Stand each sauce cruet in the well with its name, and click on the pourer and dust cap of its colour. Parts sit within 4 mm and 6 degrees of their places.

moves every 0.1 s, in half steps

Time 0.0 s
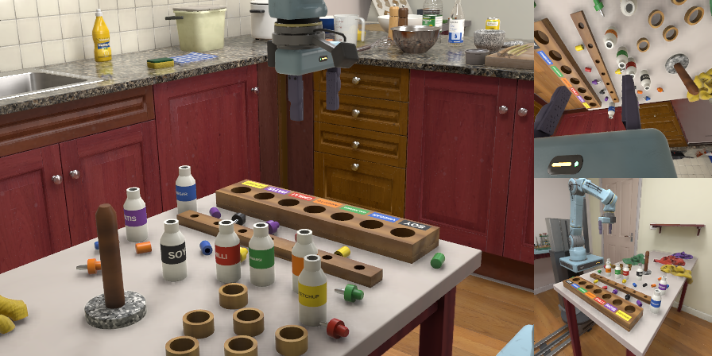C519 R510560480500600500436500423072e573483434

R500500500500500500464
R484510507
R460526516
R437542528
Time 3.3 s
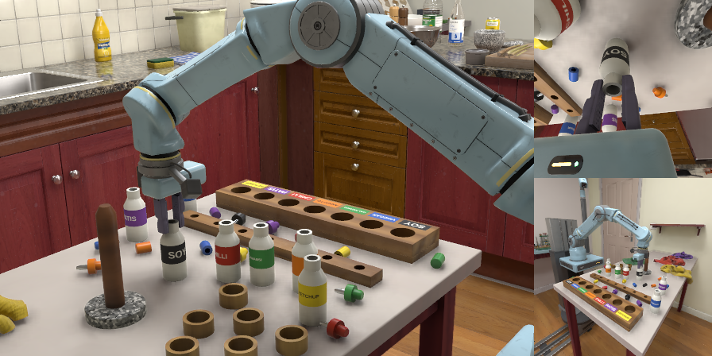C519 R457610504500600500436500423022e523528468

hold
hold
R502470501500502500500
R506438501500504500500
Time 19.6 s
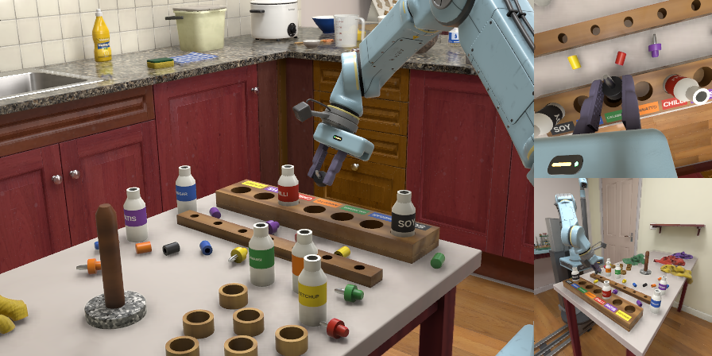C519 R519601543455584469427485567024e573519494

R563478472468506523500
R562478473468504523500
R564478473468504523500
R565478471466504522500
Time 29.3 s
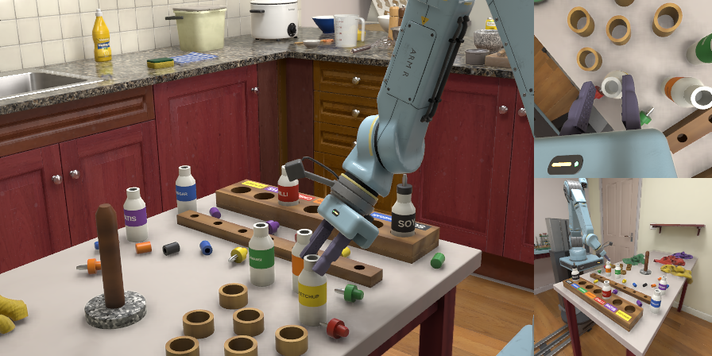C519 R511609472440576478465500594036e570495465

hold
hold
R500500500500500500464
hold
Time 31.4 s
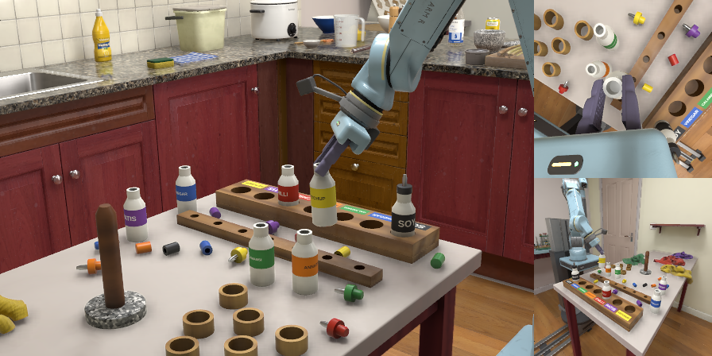C519 R516587514441580498498501600022e575491459

R456512599503520499500
R455512601503520499500
R454512598502518501500
R453512600502520501500
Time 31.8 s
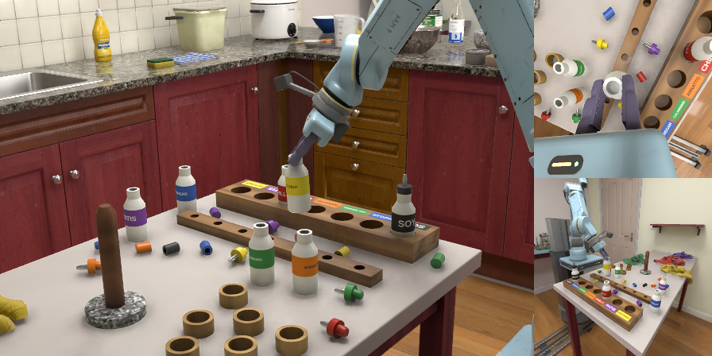C519 R507590536441581507512500599022e567500471

R456512599502520501500
R454510598503518502500
R454510598502518504500
R454512598502518504500
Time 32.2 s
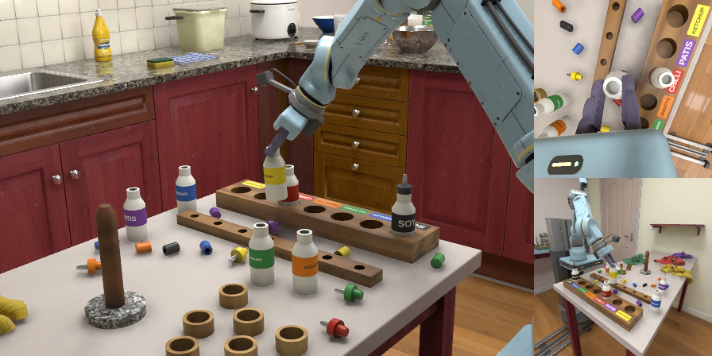C519 R497592557442580516526500596022e558512481

R454512598502520504500
R454512598502518504500
R456512595502518504500
R460512585502516504500
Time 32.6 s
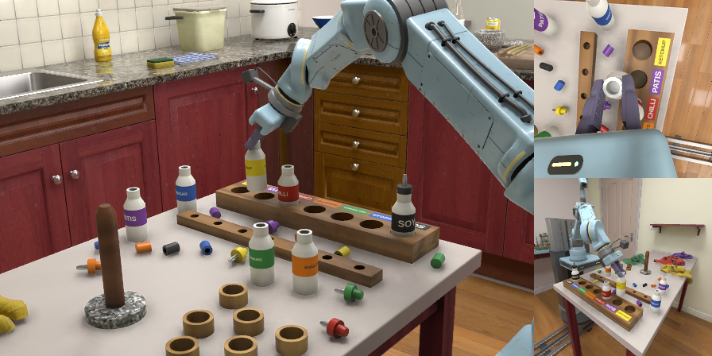C519 R488595578443579524539500592022e548529491

R464512574502514504500
R470512564502514504500
R473514554501514505500
R480514539501510505500
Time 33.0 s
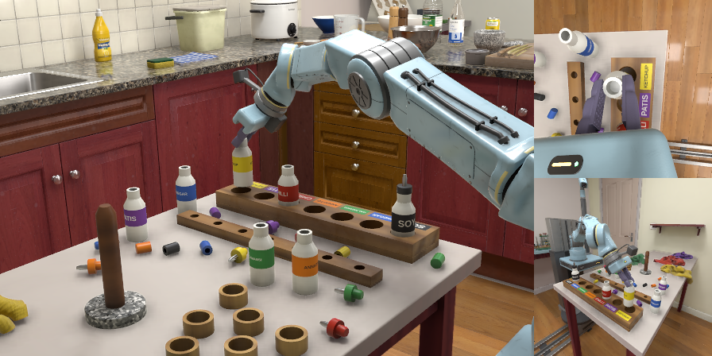C519 R482597591444577531549500587022e544550500

R490510522
R496504507502502501500
hold
hold
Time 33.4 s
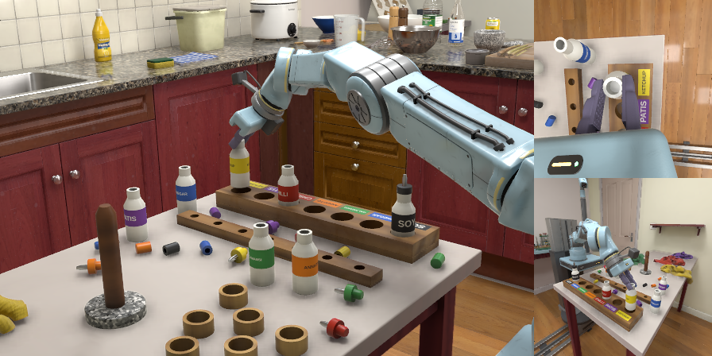C519 R481598592444577532550500587022e544556502

R501506498501500498500
R499514497502500497500
R498528499
R500538500
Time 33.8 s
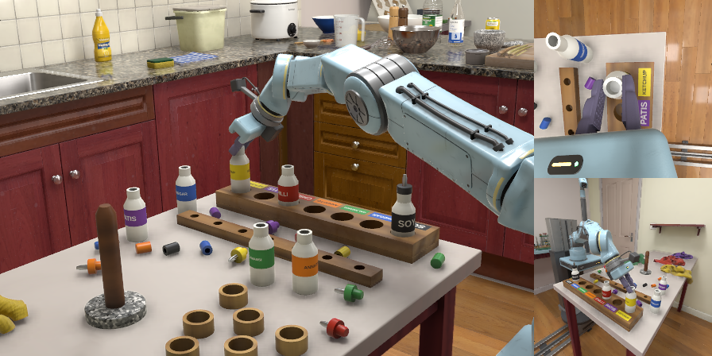C519 R481603592446577533550498587022e543556501

R500532500
R500520500
R500510500
R500504500
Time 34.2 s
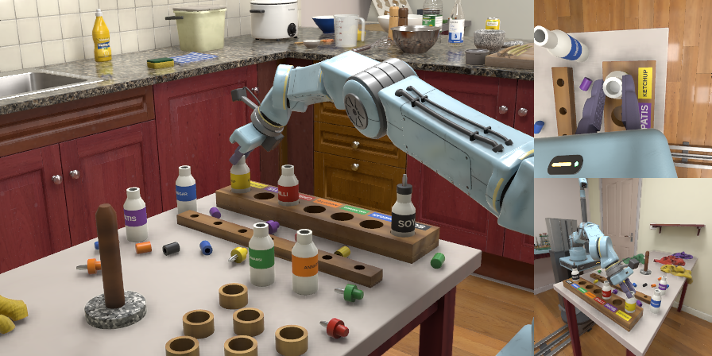C519 R481607592445577533550498587022e543557501

hold
hold
R500500500500500500513
hold
hold
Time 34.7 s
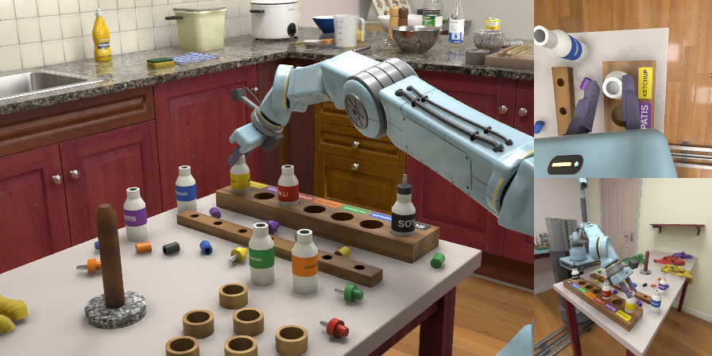C519 R481607592445577533550498587035e543557501

hold
R502488501
R502466504
R505458491501498498500
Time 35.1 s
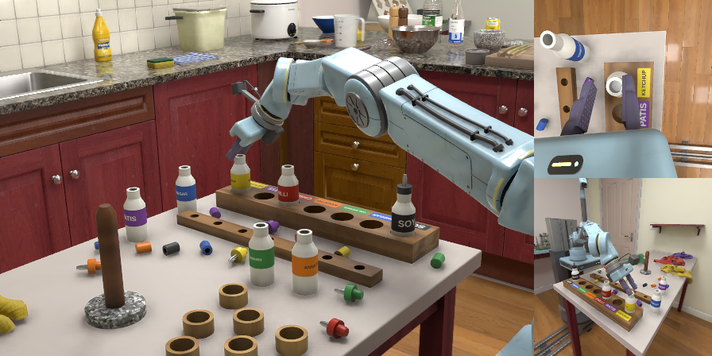C519 R482602592445577533550498587035e543557501

R507472467500496493500
R508486447499494490500
R507492440500494488500
R510494423498490483500
